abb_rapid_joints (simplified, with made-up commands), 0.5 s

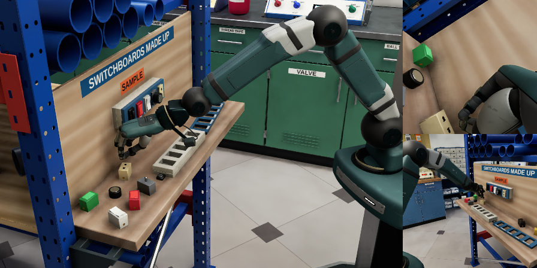R joints 13 28 98 -10 -17, 736 -153 922, 41 -28 -87, 91 3 42, 0, tips 12 39 121, 18 46 123, 6 44 64. Torso joints 470. Base. Camera 910 936 1551, -30 -83 -47, -94 34 -1
MoveAbsJ [13.1,27.6,98.4,-10.0,-17.4], v10, fine, tool0;
g_MoveTo 0.0;
Set_thumb [12.0,38.9,120.9];
Set_index [18.4,46.0,122.8];
Set_middle [6.4,44.3,63.6];
Set_torso [469.8];
Set_base [0.0,0.0,0.0];

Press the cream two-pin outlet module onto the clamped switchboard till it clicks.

MoveAbsJ [13.5,29.9,97.1,-11.1,-17.5], v40, fine, tool0;
Set_thumb [15.8,48.0,117.2];
Set_index [20.1,35.8,117.3];
Set_middle [6.4,43.7,66.8];
